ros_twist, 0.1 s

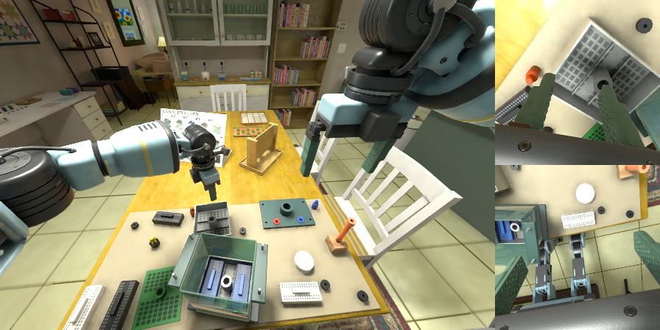R 389 -191 430, 0 0 -100, 0 -100 0, 110. L 577 89 183, 0 0 -100, -89 -46 0, 46. Base. Camera 173 -7 618, 78 -7 -62, -9 -100 0

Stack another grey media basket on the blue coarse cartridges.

right_twist: {linear: {x: 0.000, y: 0.000, z: 0.000}, angular: {x: 0.00, y: 0.00, z: 0.00}}
right_gripper: {position: 0.110}
left_twist: {linear: {x: -0.045, y: -0.001, z: -0.001}, angular: {x: 0.00, y: 0.00, z: 0.00}}
left_gripper: {position: 0.046}
cmd_vel: {linear: {x: 0.000, y: 0.000}, angular: {z: 0.00}}
